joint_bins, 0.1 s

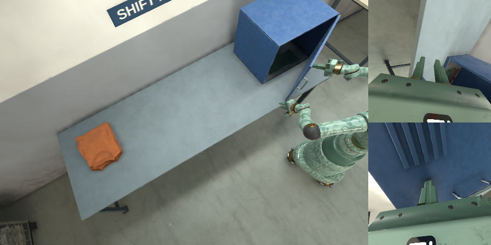R joints 61 -15 -67 79 20 -67 -23, 525 252 362, 75 58 -34, -27 -20 -94, 0. L joints 39 77 -79 112 21 -52 17, 423 438 96, 64 17 -75, 72 20 66, 24. Torso joints 419. Base. Camera -84 1222 1547, 40 -2 -92, -30 -95 -11

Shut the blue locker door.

128 128 128 128 128 128 128 0 128 128 128 128 128 128 128 57 128 131 130 128
